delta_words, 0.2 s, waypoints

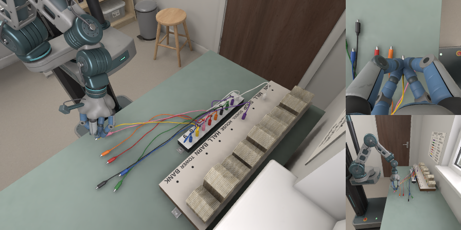R -287 586 372, -22 93 -28, -1 29 96, 3, tips 0 -9 158, 12 0 158, 0 12 160, -13 0 160. Camera 1404, -4 80 60, 100 5 0

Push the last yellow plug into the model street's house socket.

R right 40 up 10 near 10 tipnear 4 ccw 1 tipright 3 close 3t500503499i496500498m500490495r511500494
